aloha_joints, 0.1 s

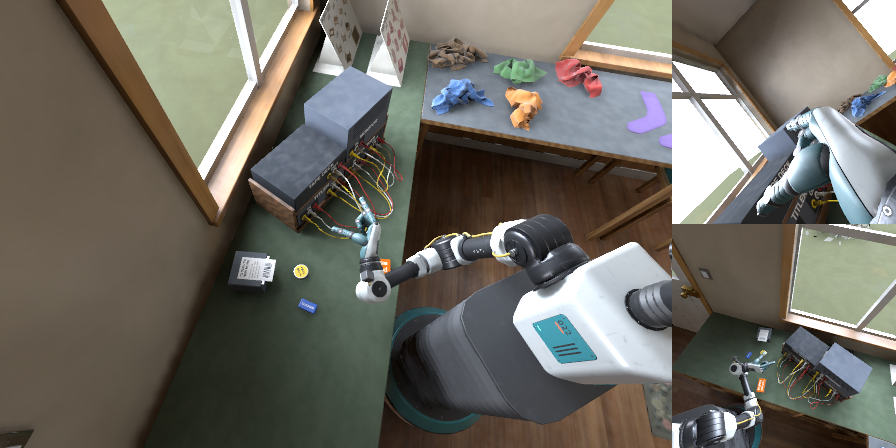R joints -3 22 102 -85 -107 152, 303 -491 287, 35 -94 2, -87 -32 38, 71, tips 15 -12 123, 15 105 124, 6 44 74, -9 40 66, -21 39 59. Torso joints 345. Base. Camera 541 -104 1054, -22 -43 -88, -92 40 3
[-0.049, 0.384, 1.781, -1.483, -1.859, 2.644, 0.74, 0.015, -0.012, 0.123, 0.015, 0.105, 0.124, 0.006, 0.044, 0.074, -0.009, 0.040, 0.066, -0.021, 0.039, 0.059, 0.345, 0.000, 0.000, 0.000]

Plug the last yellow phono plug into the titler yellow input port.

[-0.061, 0.371, 1.824, -1.565, -1.843, 2.639, 0.74, 0.015, -0.012, 0.123, 0.015, 0.106, 0.124, 0.006, 0.044, 0.074, -0.010, 0.040, 0.066, -0.021, 0.039, 0.059, 0.345, 0.000, 0.000, 0.000]
